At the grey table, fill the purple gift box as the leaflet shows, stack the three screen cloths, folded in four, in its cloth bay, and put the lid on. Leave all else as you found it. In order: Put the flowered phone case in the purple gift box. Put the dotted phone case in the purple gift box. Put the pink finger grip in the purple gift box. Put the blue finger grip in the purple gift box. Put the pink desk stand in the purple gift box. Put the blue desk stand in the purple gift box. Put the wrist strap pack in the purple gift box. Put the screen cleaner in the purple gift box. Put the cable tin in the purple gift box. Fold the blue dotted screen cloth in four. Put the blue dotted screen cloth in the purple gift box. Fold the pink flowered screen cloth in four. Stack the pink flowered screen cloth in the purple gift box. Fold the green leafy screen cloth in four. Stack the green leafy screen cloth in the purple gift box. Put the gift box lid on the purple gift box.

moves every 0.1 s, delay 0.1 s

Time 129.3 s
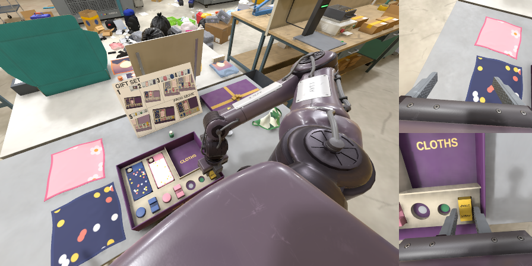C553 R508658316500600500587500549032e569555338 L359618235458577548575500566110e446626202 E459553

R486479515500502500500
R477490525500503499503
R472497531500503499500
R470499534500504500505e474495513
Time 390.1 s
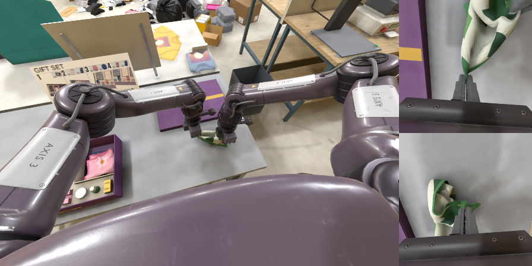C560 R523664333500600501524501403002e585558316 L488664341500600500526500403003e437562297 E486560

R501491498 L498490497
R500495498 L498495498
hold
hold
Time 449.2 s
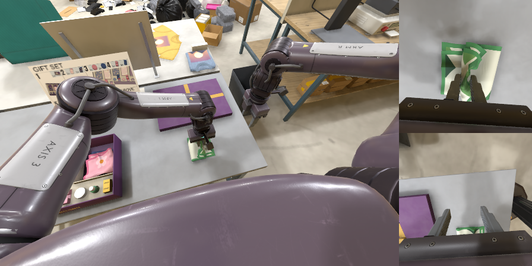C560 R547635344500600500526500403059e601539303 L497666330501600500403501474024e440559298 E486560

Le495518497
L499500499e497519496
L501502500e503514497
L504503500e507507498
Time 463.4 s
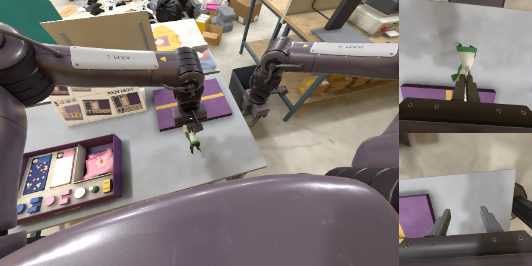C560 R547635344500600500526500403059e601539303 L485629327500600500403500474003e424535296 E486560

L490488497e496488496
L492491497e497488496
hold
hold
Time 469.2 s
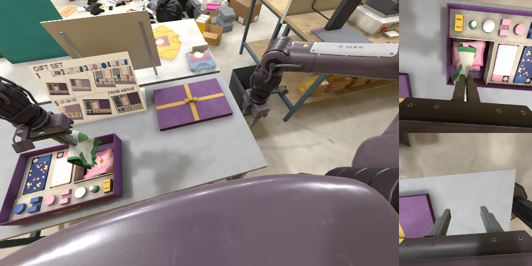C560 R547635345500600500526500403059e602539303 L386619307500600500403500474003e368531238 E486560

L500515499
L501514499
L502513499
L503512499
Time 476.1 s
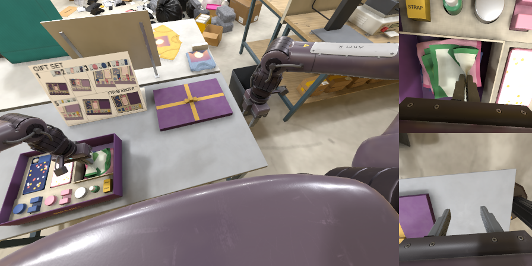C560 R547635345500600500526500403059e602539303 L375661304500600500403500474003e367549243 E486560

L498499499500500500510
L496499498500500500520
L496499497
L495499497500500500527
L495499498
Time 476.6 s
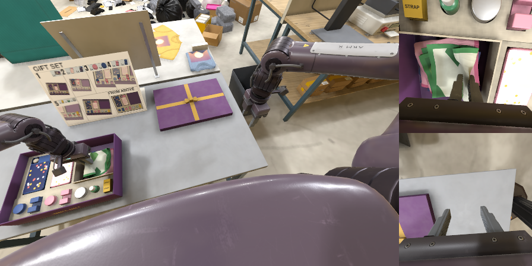C560 R547635345500600500526500403059e602539303 L373661304500600500403500474017e367549242 E486560

L496499498
L497498498
L498497498
L498495498
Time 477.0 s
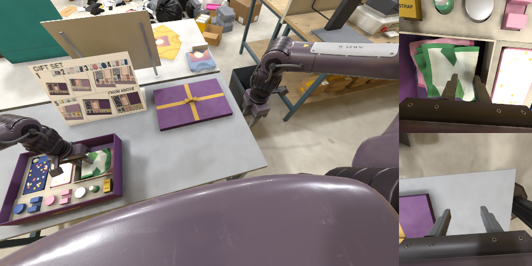C560 R547635345500600500526500403059e602539303 L371661303500600500403500474030e366549241 E486560

L498493498
L499489499
L500486499
L500482499
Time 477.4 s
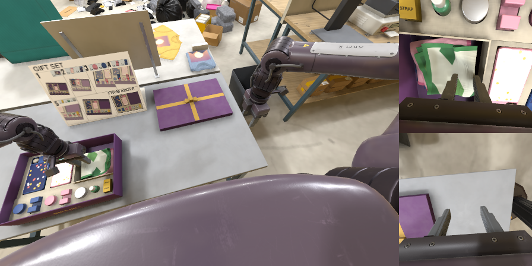C560 R547635345500600500526500403059e602539303 L370659303500600500403500474030e366549240 E486560

L500479499
L501476499
L501475499
L501476499
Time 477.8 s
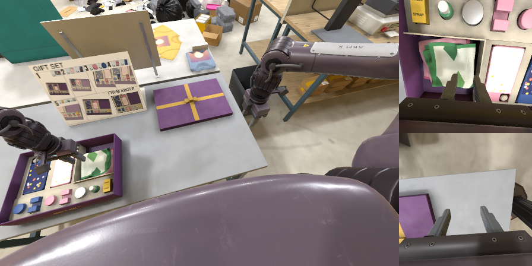C560 R547635345500600500526500403059e602539303 L370649303500600500403500474030e365546236 E486560

L501480499
L500489499
L500496499
hold
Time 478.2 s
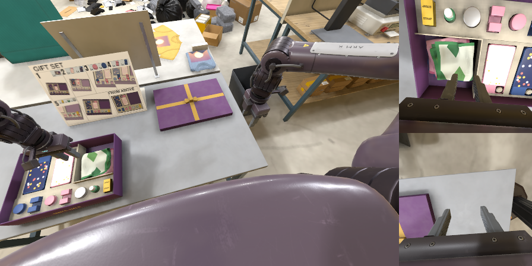C560 R547635345500600500526500403059e602539303 L370641303500600500403500474030e365545234 E486560

hold
B500501501
B502504508
B505510520
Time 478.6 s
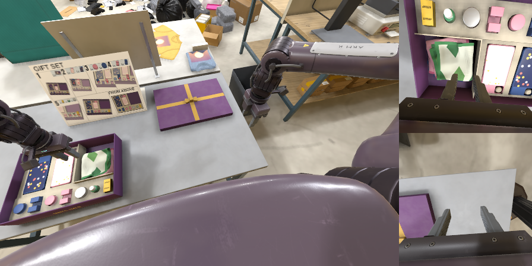C560 R547635345500600500526500403059e602539303 L370641303500600500403500474030e365545234 E486560

B509517535
B512524548
B514529558
B515533565
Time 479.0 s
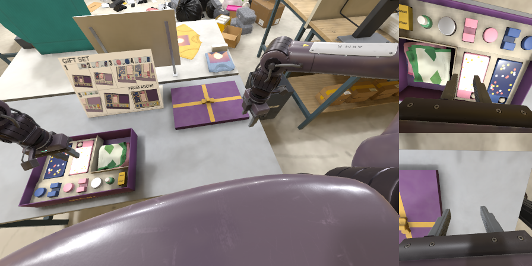C560 R546635345500600500526500403059e604539301 L369641303500600500403500474030e366545237 E486560

B516535569
B516535571
B515534569
B514532564
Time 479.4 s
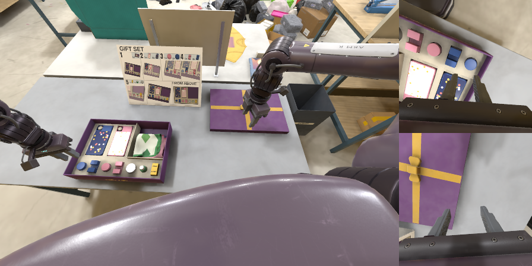C560 R547635344500600500526499403059e603539303 L370641303500600500403500474030e365545234 E486560

B513528556
B511522546
B508516533
B505509518
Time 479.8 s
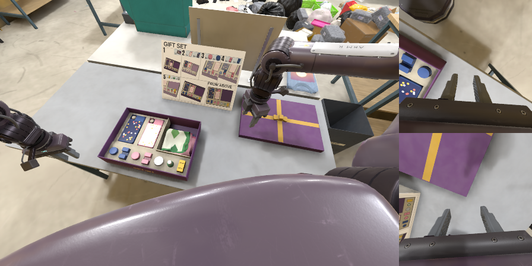C560 R548635344501600500526499403059e606539301 L371641303501600500403501474030e368545235 E486560

hold
hold
hold
hold
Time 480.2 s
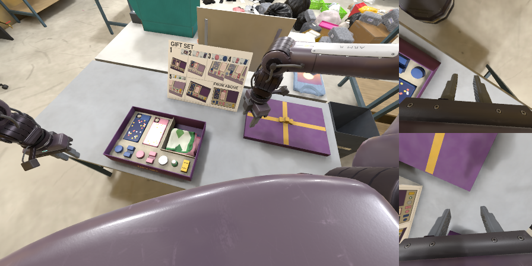C560 R548635345500600500526500403059e602539303 L370641303500600500403500474030e365545234 E486560

hold
hold
hold
hold
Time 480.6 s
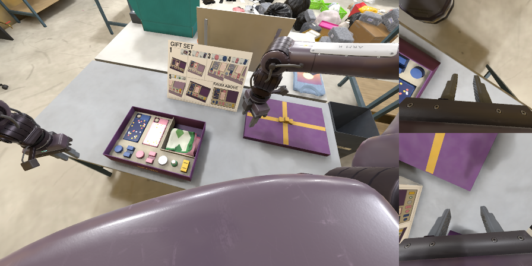C560 R547635345500600500526500403059e602539303 L370641303500600500403500474030e366545234 E486560

hold
R510501502500502500500
R520502505500505500500
R529502508500507500500
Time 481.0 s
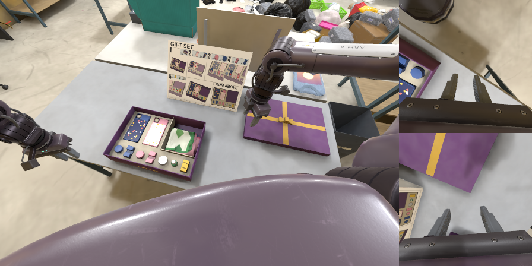C560 R550635346500600500524499403059e603539303 L370641303500600500403500474030e365545234 E486560

R534502509500508500500
R538503510500509500500
R540504511501510500497
R540504511501510500500
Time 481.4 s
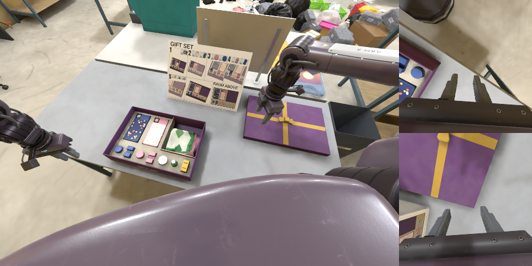C560 R565637350500600499511499401059e608542297 L370641303500600500403500474030e365545234 E486560

R540503511500509500500
R539503511500509500500e502500497
R539503511500510500500e501498498
R539503512501510499500
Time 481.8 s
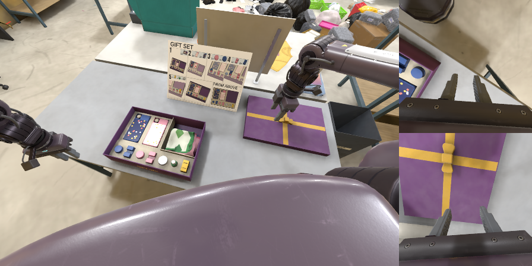C560 R582639356499600499496499400056e611544293 L370641303500600500403500474030e365545234 E486560

R539503512501510499497
R539503511500510500500
R537506510500509500497
R530514508501506500500
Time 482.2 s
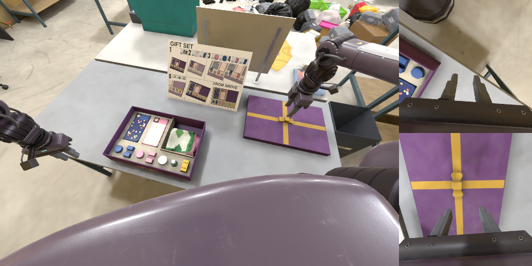C560 R600640361499600500481500402050e611544293 L370640303500600500403500474030e365545234 E486560

R523523506501504499500
R514528503500502499500e491515513
R506528501
R503524499
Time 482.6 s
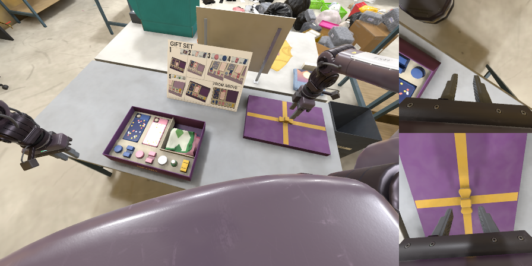C560 R609651364500600500476500403050e608548296 L370640303500600500403500474030e365545234 E486560

R500516499
R500508498
hold
hold
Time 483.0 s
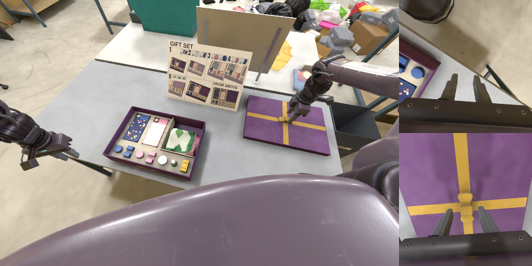C560 R609658364500600500476500403050e607551298 L370640303500600500403500474030e365545234 E486560

R498503499
R497508499500500500496
R497510498
R498510498500500500494
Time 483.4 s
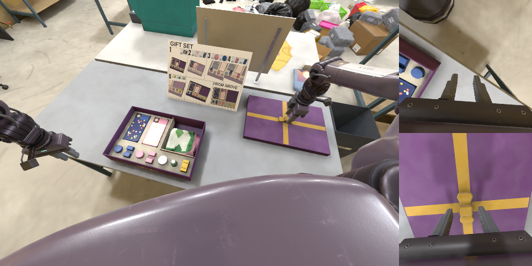C560 R608660364500600500476500403050e606552299 L370640303500600500403500474030e365545234 E486560

R500509499
R500507499
R499504499
hold
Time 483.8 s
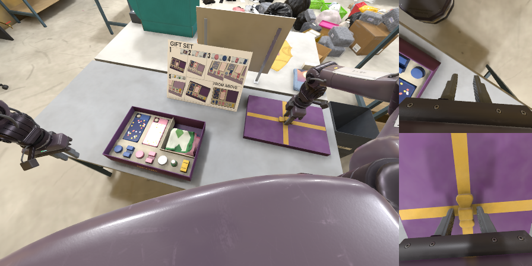C560 R608664364500600500476500403044e605554300 L370640303500600500403500474030e365545234 E486560

R500500499
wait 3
R500499499500500500493
hold
R500499498501500500493
hold
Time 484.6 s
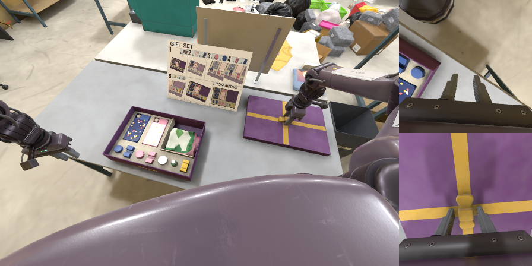C560 R608665364500600500476500403044e605554301 L370640303500600500403500474030e365545234 E486560

hold
R499499499500500500493
hold
R500499499500500500493
